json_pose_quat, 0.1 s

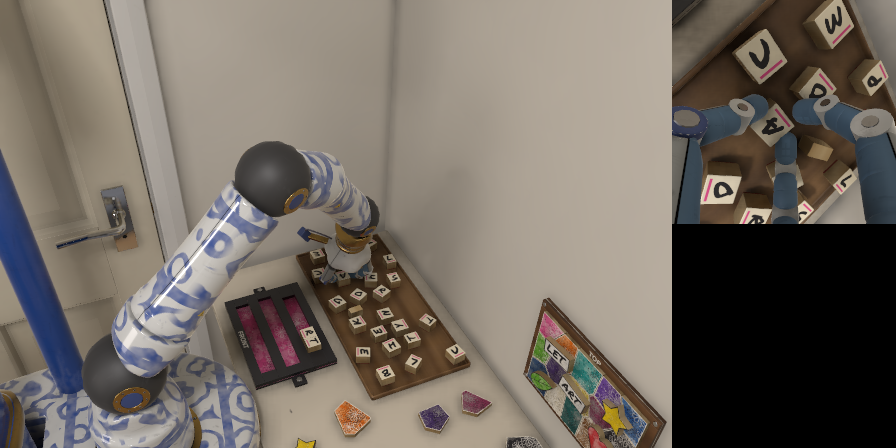R 457 335 35, 0 44 -90, 87 45 22, 24, tips 0 -22 146, 14 8 144, -17 12 146. Camera 203 -620 934, 19 76 -62, 97 -25 -1
{"arm": {"position": [0.457, 0.335, 0.035], "rotation": [0.115, -0.486, -0.844, -0.196], "gripper": 0.024, "thumb": [0.000, -0.022, 0.146], "index": [0.014, 0.008, 0.144], "middle": [-0.017, 0.012, 0.146]}}

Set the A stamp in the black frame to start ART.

{"arm": {"position": [0.456, 0.335, 0.043], "gripper": 0.009, "thumb": [0.000, -0.019, 0.145], "middle": [-0.014, 0.008, 0.144]}}
